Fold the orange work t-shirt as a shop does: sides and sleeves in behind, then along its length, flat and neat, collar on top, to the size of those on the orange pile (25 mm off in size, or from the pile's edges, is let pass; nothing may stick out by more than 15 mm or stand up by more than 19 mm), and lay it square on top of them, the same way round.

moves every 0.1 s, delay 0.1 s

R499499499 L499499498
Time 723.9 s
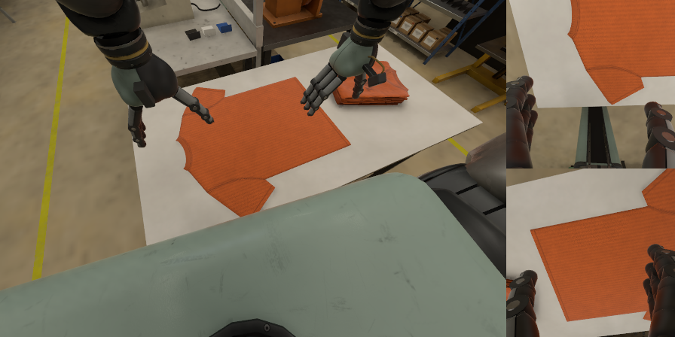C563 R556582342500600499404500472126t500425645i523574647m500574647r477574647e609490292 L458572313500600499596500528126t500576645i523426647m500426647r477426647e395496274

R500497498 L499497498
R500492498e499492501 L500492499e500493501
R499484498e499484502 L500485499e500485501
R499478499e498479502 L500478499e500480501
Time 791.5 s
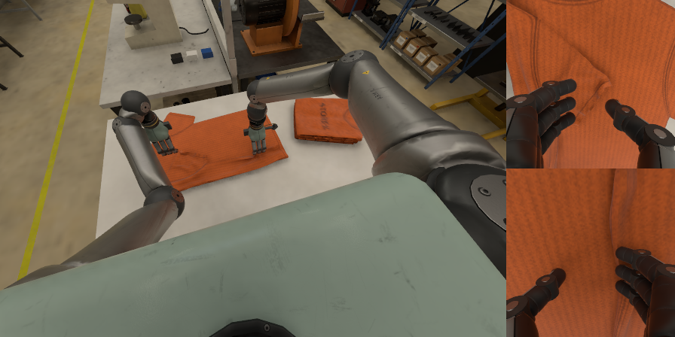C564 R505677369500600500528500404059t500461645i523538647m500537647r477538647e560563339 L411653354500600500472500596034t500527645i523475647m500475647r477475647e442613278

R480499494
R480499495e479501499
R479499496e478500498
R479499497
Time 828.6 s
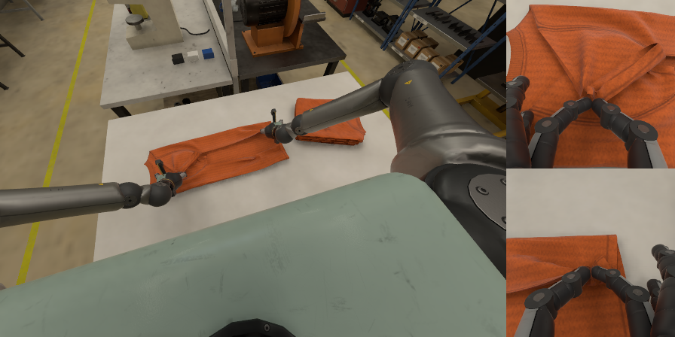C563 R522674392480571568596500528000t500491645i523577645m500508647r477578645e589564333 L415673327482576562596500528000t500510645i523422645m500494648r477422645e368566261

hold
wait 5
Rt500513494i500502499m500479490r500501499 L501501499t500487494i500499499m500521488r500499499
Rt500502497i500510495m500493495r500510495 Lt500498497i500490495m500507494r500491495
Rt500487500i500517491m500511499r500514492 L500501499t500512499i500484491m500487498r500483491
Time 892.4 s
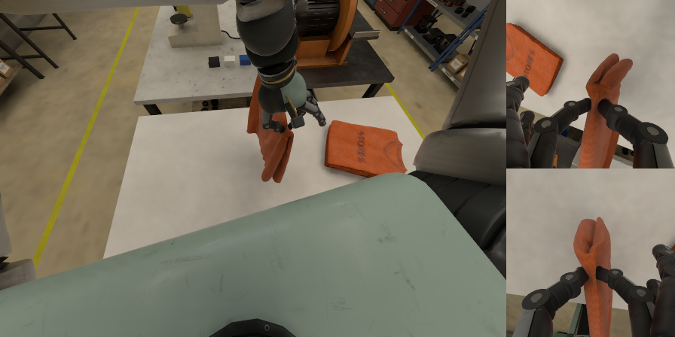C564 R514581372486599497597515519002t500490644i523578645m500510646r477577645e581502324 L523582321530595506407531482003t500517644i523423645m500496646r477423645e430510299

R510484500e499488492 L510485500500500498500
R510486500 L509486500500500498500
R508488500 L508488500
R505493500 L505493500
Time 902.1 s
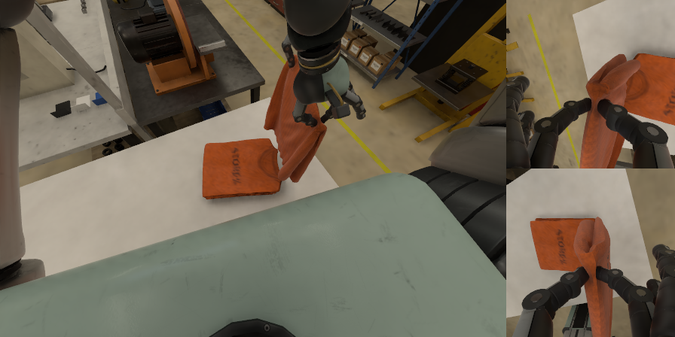C564 R535575370485599498598515512002t500490644i523578645m500510646r477577645e596499315 L542575319536593504408537489003t500517643i523423645m500496646r477423645e444508299

R518504498 L514505498500502498500
R517506499501501500500 L513508498500501498500
R516509499 L512510499
R513512499 L511511499500500498500
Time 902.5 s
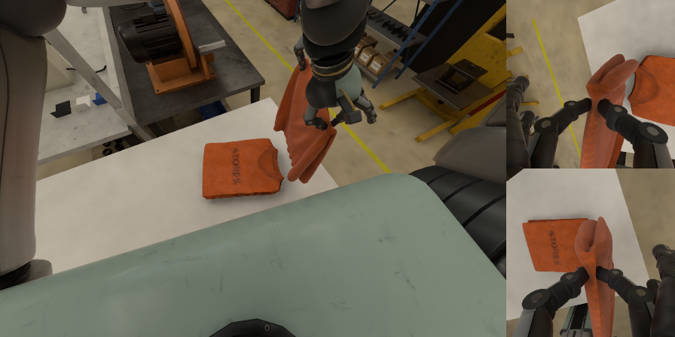C563 R542577370486599499598514510002t500490644i523578645m500510646r477577645e600501313 L548578319538592504408538491003t500517643i523423645m500496646r477423645e447510300

R512513500 L510511500
R510513500 L508511500501500498500
R507511500 L505510500
R500511499 L499511498
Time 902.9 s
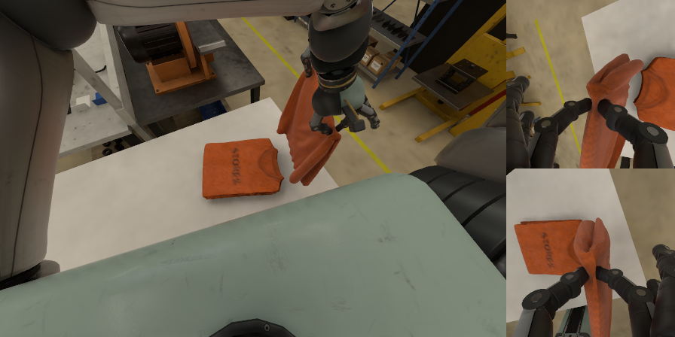C564 R548584371486599499598514510002t500490644i523578645m500510646r477577645e605506313 L553584319540592504409540491003t500517643i523423645m500496646r477423645e451515301

R493511497e495501505 L493511497
R487510497 L488510497
R485508497 L485509497
R483508497 L482508497500500501500e488502501
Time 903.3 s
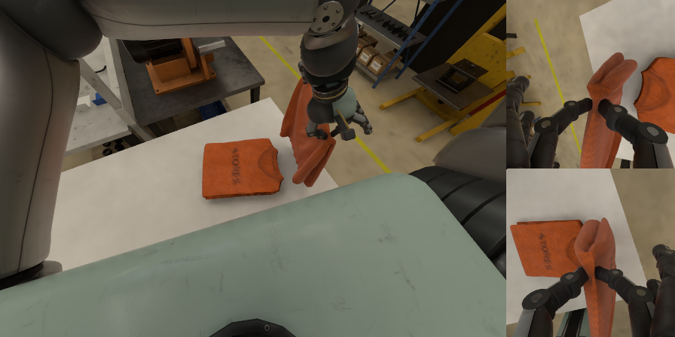C564 R546588371486599499599514510002t500490644i523578645m500510646r477577645e603506314 L550588319540591504409541491003t500517643i523423645m500496646r477423645e448517303

R481507496 L481507497e487500500
R479506496 L480506496500500501500
R478506496 L478506496500500502500
R476506496 L476507496
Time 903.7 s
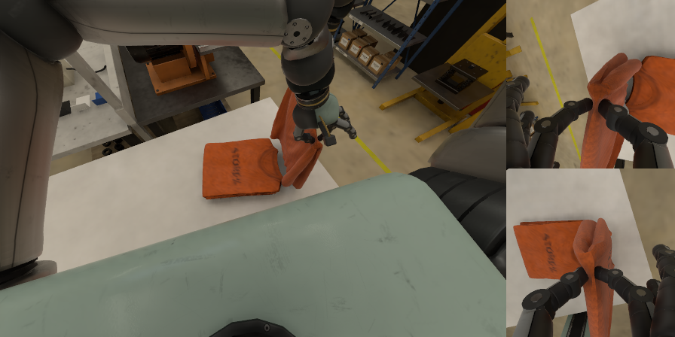C564 R537592370486599499599514510002t500490644i523578645m500510646r477577645e598507318 L542592318539592504408539491003t500517643i523423645m500496646r477423645e440518303

R475508496 L475508496499501502500
R475509496 L475509496
R476510496500500499500 L476509496500500501500
R476510496 L476510496500500501500
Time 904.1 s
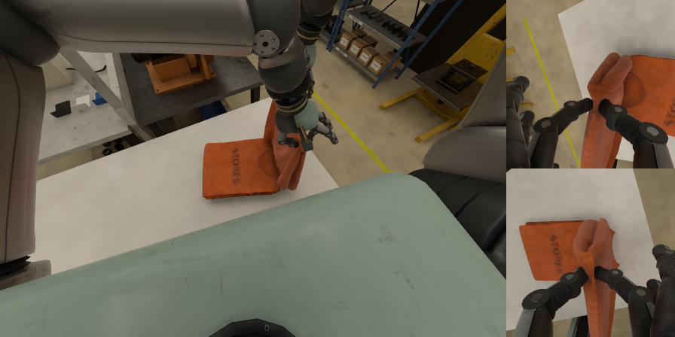C564 R527596369486599499599514510002t500490644i523578645m500510646r477577645e592508323 L532596317537593503407537491003t500517643i523423645m500496646r477423645e431520303

R476510496500500499500 L476511496500500502500
R476511496500500499500 L476512496500500502500
R476511496501500499500 L477512496e482504497
R478512496501501499500 L478512496500500501500
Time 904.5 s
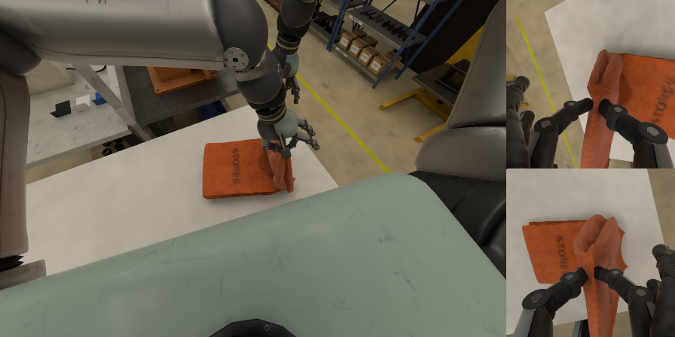C564 R517602368489599498599512510002t500490644i523578645m500510646r477577645e583509327 L521602316535594503407535491003t500517643i523423645m500496646r477423645e423522302

R478513496 L478513496
R479513496500500499500e477504509 L479513496500500501500
R480513496e476503508 L480513497
R480513496 L480514497
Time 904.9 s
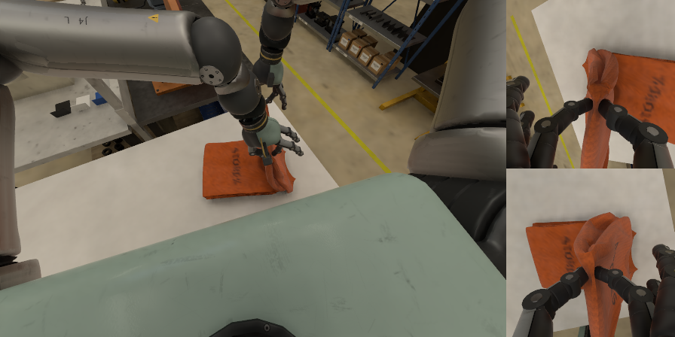C564 R509607367490599499599510510002t500490644i523578645m500510646r477577645e577511330 L514607315534594503406534491003t500517643i523423645m500496646r477423645e418524301

R481514496501500499500 L481514496
R482513497 L482513497500500501500
R483512497 L484513497
R485512497500500500500 L485513497
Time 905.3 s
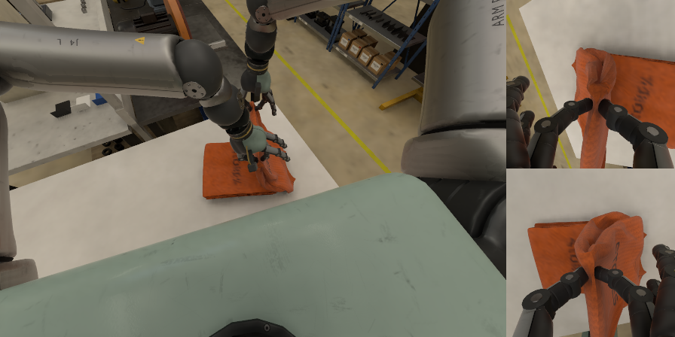C564 R501613366492600499599508510002t500490644i523578645m500510647r477577645e569513333 L506613314533594503406533491003t500517643i523423645m500496646r477423645e411528300

R487512497500500499500 L486512497
R488510498 L488510498
R489509497 L490509497
R493505497 L493506498
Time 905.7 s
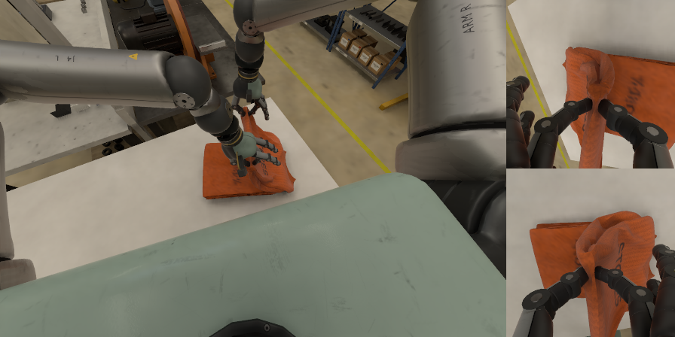C564 R495619366493600499599507510002t500490644i523578645m500510647r477577645e563516335 L500619314533594503406533491003t500517643i523423645m500496646r477423645e406532299

hold
R501499499
hold
hold
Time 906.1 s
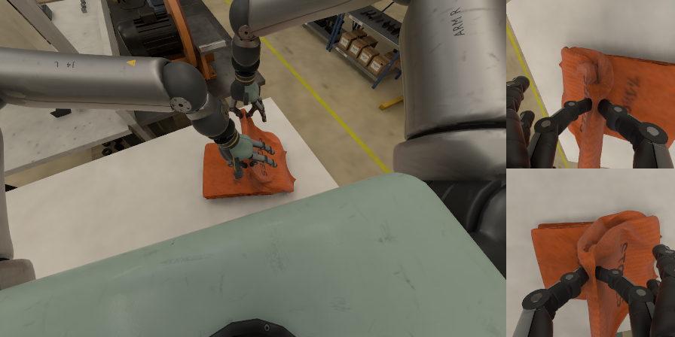C564 R494620365492600499599508510002t500490644i523578645m500510647r477577645e561517336 L498621314533594503406533491003t500517643i523423645m500496646r477423645e405533298

hold
R499499499
L499499499
R499499499
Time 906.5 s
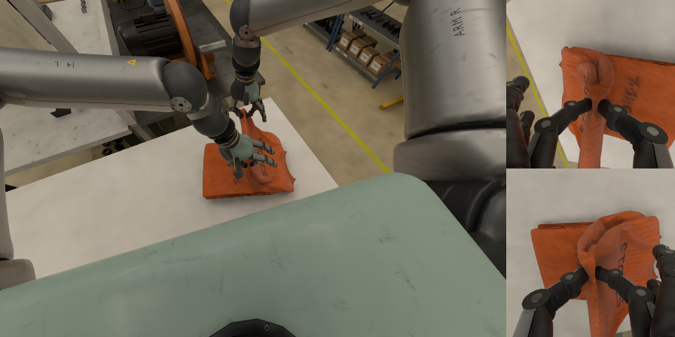C564 R493621365492600499599508510002t500490644i523578645m500510647r477577645e561517336 L498621314533594503406533491003t500517643i523423645m500496646r477423645e405533298

hold
R500499499
hold
R498501498 L498501499
R494505498500500499500 L494505498
R490508498 L490508497
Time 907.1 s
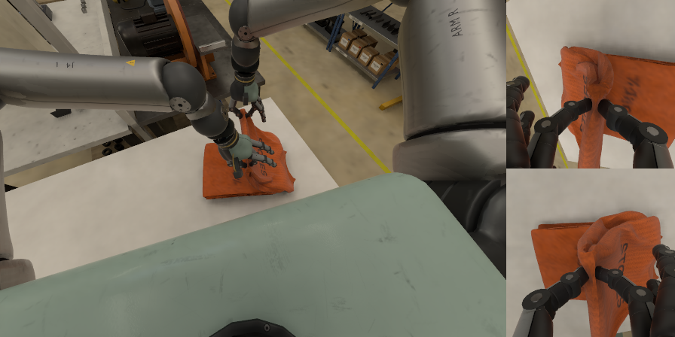C563 R492622366493600499599507510002t500490644i523578645m500510647r477577645e559518336 L497622314533594503406533491003t500517643i523423645m500496646r477423645e404534298

R488510497 L488510497500500501500
R487511497 L487512497e491503496
R487512497500500499500 L487512497
R486512497 L486512498
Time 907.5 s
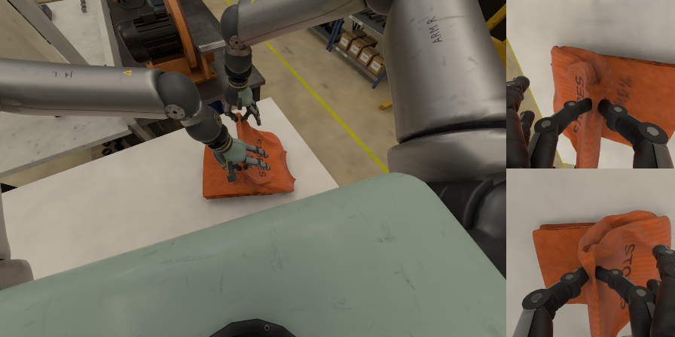C564 R488626365494600499599506510002t500490644i523578645m500510647r477577645e555520337 L492626313532595503406532491003t500517643i523423645m500496646r477423645e401535296

R485512497 L486513497
R485514497 L485514497
R485514497501500499500 L484514497500500501500
R484515497 L483515498
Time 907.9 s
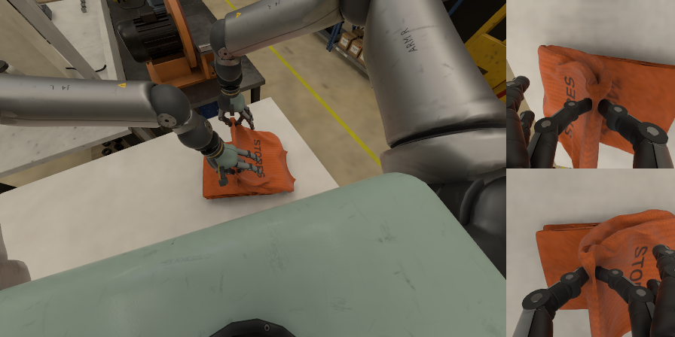C564 R481632364495600499599505510002t500490644i523578645m500510647r477577645e548524338 L486632313532595503406532491003t500517643i523423645m500496646r477423645e396538294

R483514497 L484515497
R484515497500500499500 L484515497
R484515497 L484515497500500501500
R483515497 L483515498
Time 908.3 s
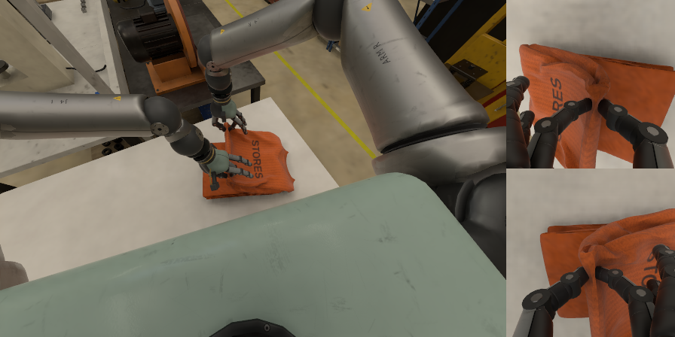C564 R474639364497600499599504510002t500490644i523578645m500510647r477577645e539530337 L479639312531595503405531491003t500517643i523423645m500496646r477423645e391543291

R483514498501501499500 L483515498500500501500
R484515497e485509497 L483515497e492505493
R484514497501500499500 L484514497500500502500
R484514497 L485514497
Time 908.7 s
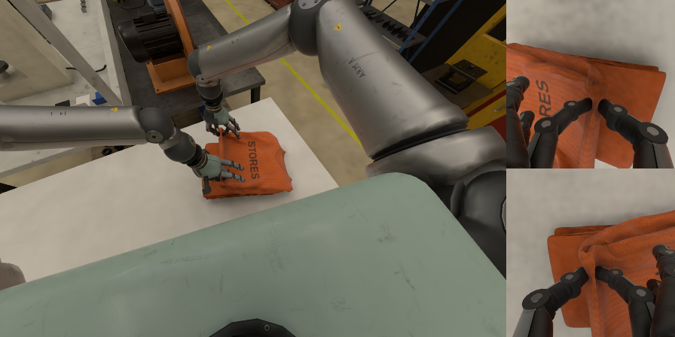C564 R467646363497600500600503509002t500490644i523578645m500510647r477577645e530536336 L471646311530596503405530491003t500517643i523423645m500496646r477423645e387546287

R485513497500500499500 L485514497
R486513497500500499500 L485513498501500501500
R486512497 L487512499
R488512497e484521493 L488512498500500502500
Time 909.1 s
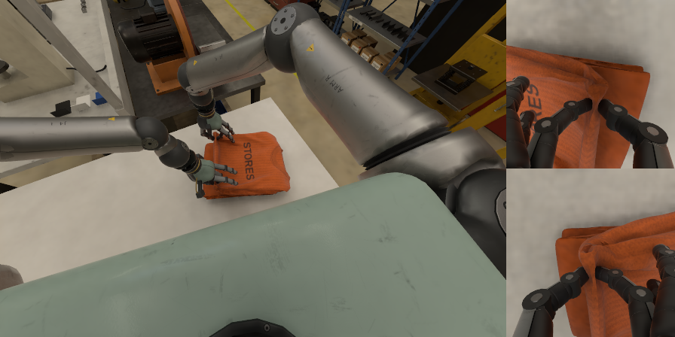C563 R460653362500600500600500510002t500490644i523578645m500510647r477577645e520542333 L465652311528596503404528491003t500517643i523423645m500496646r477423645e384549284

R489511498e485522493 L489512498
R491511499e485518492 L490510499
R491510498e486517492 L491510497500500501500
R493505498 L493506498500500501500
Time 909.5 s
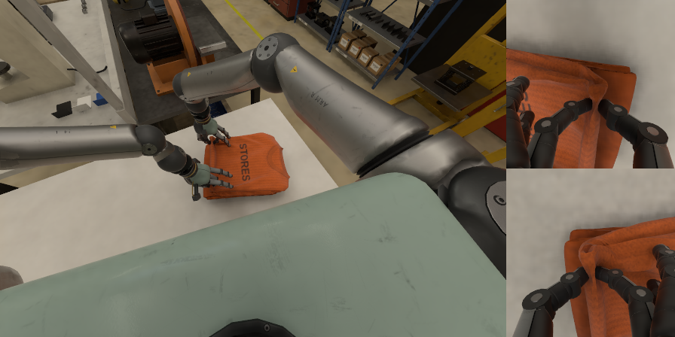C564 R455659362500600500600500510002t500490644i523578645m500510647r477577645e514550330 L459659310526596503404527491003t500517643i523423645m500496646r477423645e381552282

hold
hold
hold
R502500499
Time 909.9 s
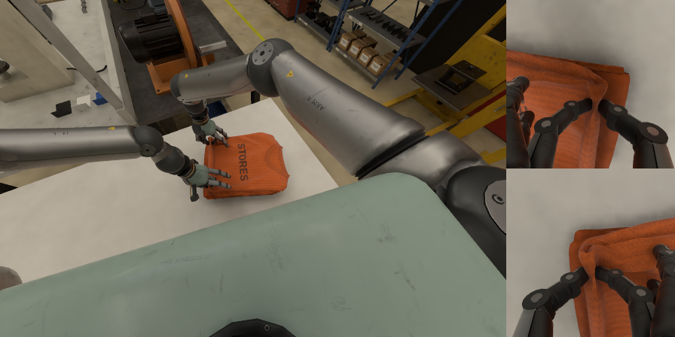C563 R453659362499600500600501510002t500490644i523578645m500510647r477577645e512552329 L458659310526597503404526491003t500517643i523423645m500496646r477423645e381553281

R501500499
R501499499 L502499500
hold
hold
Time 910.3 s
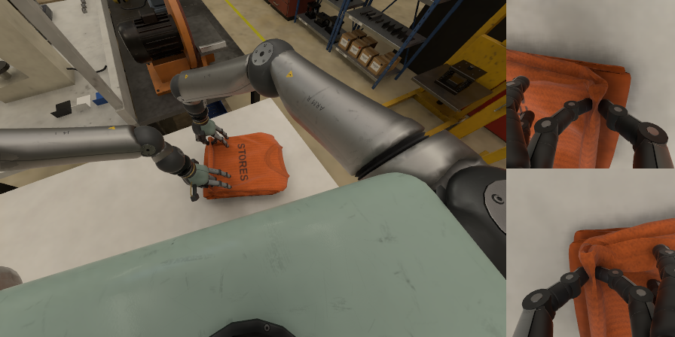C563 R453660362499600500600501510002t500490644i523578645m500510647r477577645e512552329 L458659310526597503404526491003t500517643i523423645m500496646r477423645e381553281

L502499499
hold
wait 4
R500500498500500499500 L500500499
R498500498500500498500 L498501498500500499500
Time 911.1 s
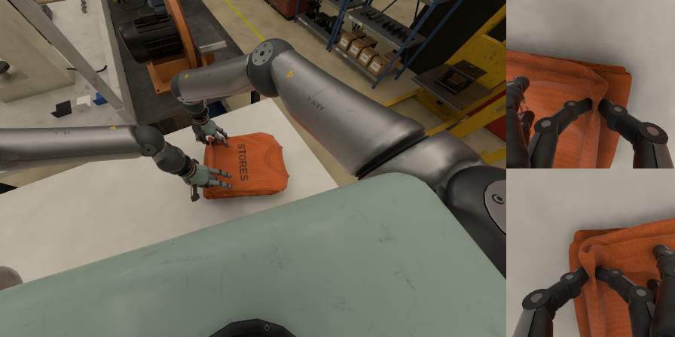C563 R453660362500600500600500510002t500490644i523578645m500510647r477577645e511552328 L458659310526597503404526491003t500517643i523423645m500496646r477423645e381553281

R497500497e489511493 L496501497500500498500
R497501497500500498500e488512491 L496501497500500498500
R498503497500500498500e485511490 L496502498500500498500
R498502497501500498500 L497502499501500498500
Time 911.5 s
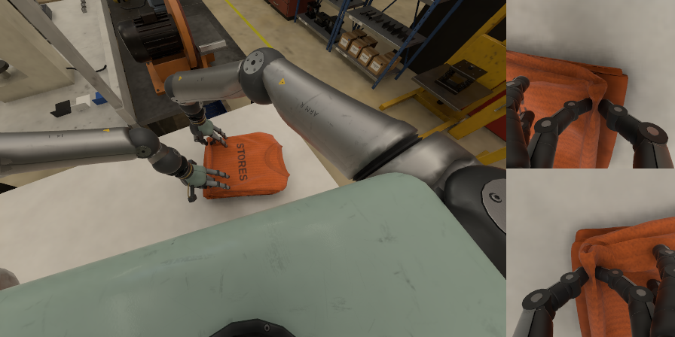C563 R451660361503600500599497510002t500490644i523578645m500510647r477577645e508554326 L457659309529596503405529491003t500517643i523423645m500496646r477423645e379553279

R498502497501500498500 L497502498501500498500
R498503497500500498500 L497503497500500498500
R499503498500500498500 L498503498500500498500
R499503498501500498500 L498503499
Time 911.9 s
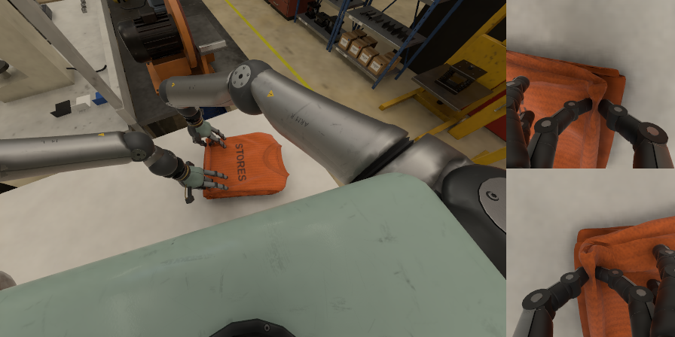C563 R450662361506600500599494510002t500490644i523578645m500510647r477577645e501558320 L455661309532595503406532491003t500517643i523423645m500496646r477423645e376555276

R499502498501500498500 L499503499500500499500
R500502497e489507490 L499503499500500498500
Re495503495
hold
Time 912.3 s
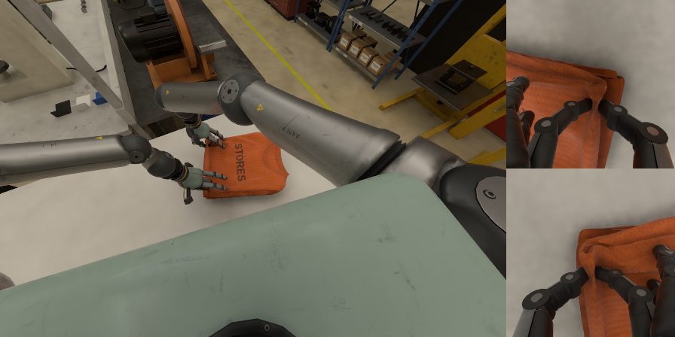C563 R449663361508600501599492510002t500490644i523578645m500510647r477577645e498560317 L454663309534594503407534491003t500517643i523423645m500496646r477423645e375556274

R503500498500500500500
hold
R502499499
hold
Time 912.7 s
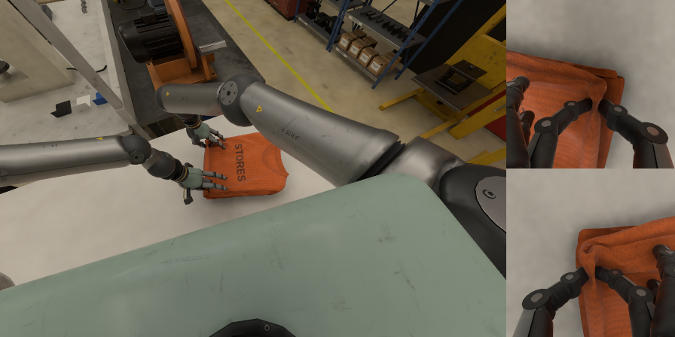C563 R449663360509600501599491510002t500490644i523578645m500510646r477577645e498560317 L454663309534594503407534491003t500517643i523423645m500496646r477423645e375556274

R502499498
Li500499500r500499500
Rt500509495i500506497m500482490r500507497 L500499499t500491496i500493497m500516490r500493497
Rt500493499i500516490m500502497r500514492 Lt500503500i500484491m500494498r500483491
Rt500482501i500517489m500516500r500519489 L499499499t500512501i500481489m500478500r500482488
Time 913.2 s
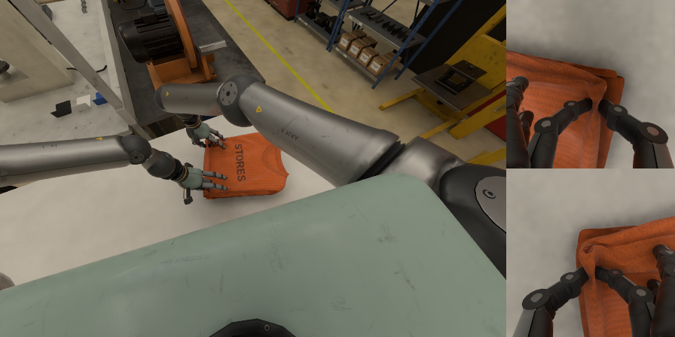C563 R449663361509600501599491510002t500490644i523579645m500510647r477579645e498560317 L454663309534594503407534491003t500517643i523421644m500496646r477421644e375556274

R502498498t500480501i500513491m500519501r500516489 L498499499t500513502i500484490m500476501r500483488
Rt500482501i500510493m500518502r500512491 Lt500512501i500489491m500478501r500489491
R503497499t500492500m500508501 L500497499t500506501m500491501
R504492499500500502500t500498500i500505496m500502500r500507494 L500491499t500502500i500496496m500498500
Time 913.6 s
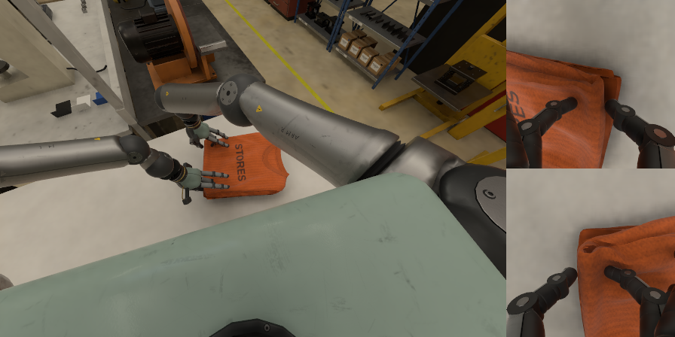C563 R449663360509600501599491510036t500472645i523596634m500526647r477597634e498560317 L453663309534594503407534491036t500528645i523401632m500474647r477400632e375556273

R504487498500500503500i500503497r500504496 L501484499i500496496
R505483499499500504500r500504496 L503481500i500496496
R504483498499500505500r500501499 L503482499500500501500
R504485499499500505500 L503486500500499502500
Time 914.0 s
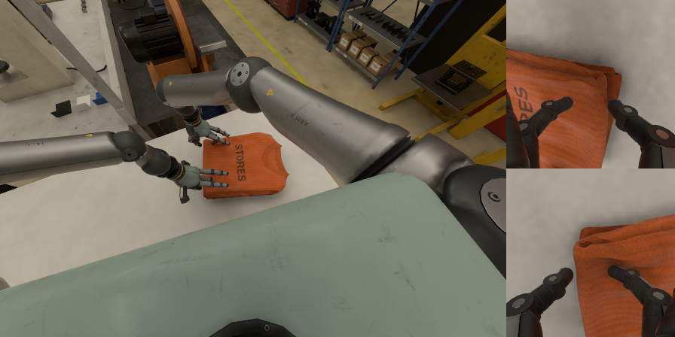C563 R449658361504600500599496510041t500470645i523602629m500528647r477602629e506553325 L453656309534594503407534491041t500530645i523402633m500471647r477398629e373552272

R504489499499499505500e517496513 L505491499499497504500
R504491500499497504500 L507494500498496505500i500496496e512493516
R505493501499495504500 L509494501498495506500
R506493502499494504500 L512495501498495506500
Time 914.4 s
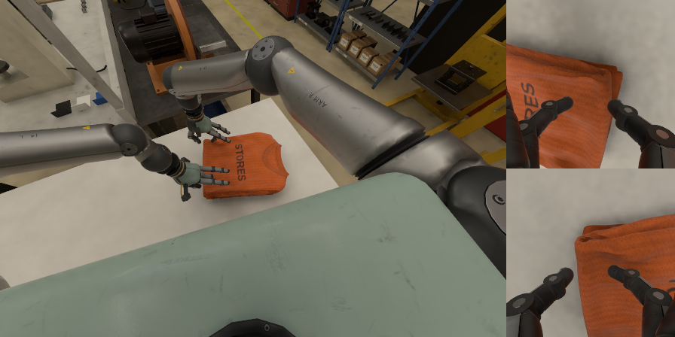C563 R450654361498600500599502512040t500470645i523602629m500528647r477603629e513551329 L454653309529596503405530487041t500530645i523402633m500471647r477398629e376549276

R508494502498494504500 L515495501498495507500
R508494502498494505500 L518495501498495507500i500496496
R509494503499494505500 L520496502498494507500
R511495504499494505500 L523496502498494507500i500494494
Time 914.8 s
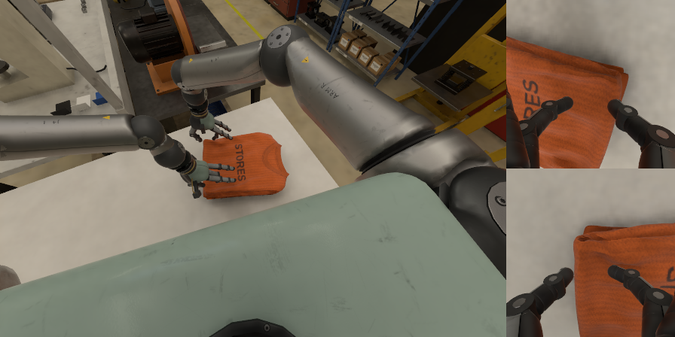C563 R452651362492600497597508521040t500470645i523602629m500528647r477602629e520548333 L460651310520598502404520479041t500530645i523402633m500471647r477398629e384547285

R512496504498495504500 L525496503498495507500
R512496505499495504500 L527497503498495507500e539494526
R512496505499494505500 L528498504498495507500i500496496
R513496506499494504500 L529498504498495507500
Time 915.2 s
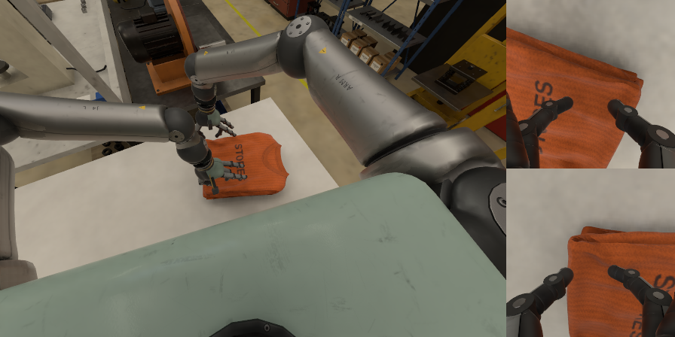C563 R456649364486599494595515529040t500470645i523602629m500528647r477602629e528546336 L470649311509600501405509470041t500530645i523401632m500471647r477398629e399545296

R513496507499495504500 L531497504499495506500
R513498506499495504500 L531498503499495506500
R513498506499495504500 L531499504499495506500
R513498506499495503500 L531499503498496505500i500496496e543498511
